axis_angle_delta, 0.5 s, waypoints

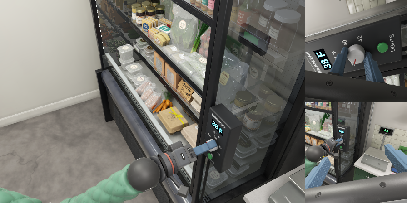R 658 -308 1231, 84 54 -7, 53 -78 33, 110. L 948 3 1077, 100 8 1, -3 49 -87, 33. Camera 626 -410 1693, 26 71 -66, 93 -36 -2

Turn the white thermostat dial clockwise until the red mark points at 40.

right position: 0.1 0.0 0.0; rotation: -0.76 -0.64 -0.11 0.1
left position: 0.1 -0.2 -0.1; rotation: 1.00 0.09 0.00 25.5; gripper: 1.9
